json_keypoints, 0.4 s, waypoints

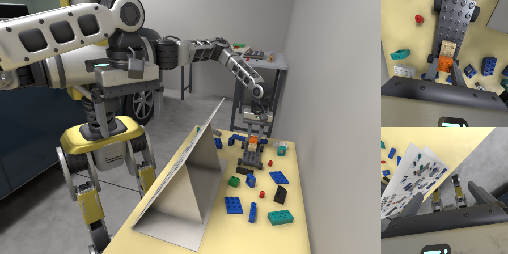R 340 -35 321, 0 0 -100, 0 -100 0, 110. L 265 518 70, 0 0 -100, -82 -58 0, 30. Base. Camera 751 -198 532, -71 54 -45, 60 80 3
{"right": {"points": [339.7, -35.4, 440.9, 339.7, 29.7, 321.0, 339.6, -100.3, 320.9]}, "left": {"points": [264.9, 518.6, 189.7, 244.5, 503.8, 69.7, 285.6, 532.9, 69.7]}, "base": [0.0, 0.0, 0.000]}

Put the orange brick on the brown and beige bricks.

{"right": {"points": [340.1, -35.2, 441.0, 340.1, 29.9, 321.1, 339.9, -100.1, 321.0]}, "left": {"points": [265.0, 518.0, 189.7, 240.0, 500.7, 69.6, 290.2, 536.0, 69.7]}, "base": [-0.1, -0.1, 0.000]}
